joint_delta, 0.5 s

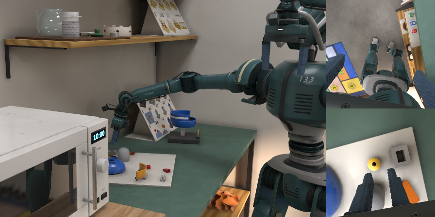R joints 57 79 -71 53 -91 61 17, 407 -717 89, 18 -17 -97, -69 -73 0, 24. L joints 153 30 -111 97 -36 99 -119, 333 118 508, 0 0 -100, 0 -100 0, 110. Torso joints 491. Base. Camera 1262 796 619, -59 -78 -21, -80 60 2

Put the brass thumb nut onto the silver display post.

R494440498425496471480500 L500500500499500500500500
